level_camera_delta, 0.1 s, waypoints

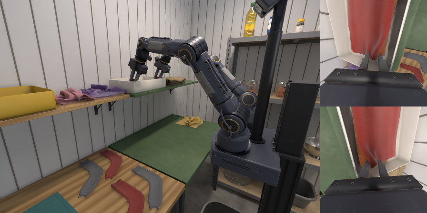R -21 97 1138, -38 88 26, -72 -47 51, 26. L -163 96 937, -38 88 27, 72 47 -51, 26. Base. Camera 585, 0 27 96, 100 -1 0

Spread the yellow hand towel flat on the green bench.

R505482496499500499505 L506484496500499499505 B500500500
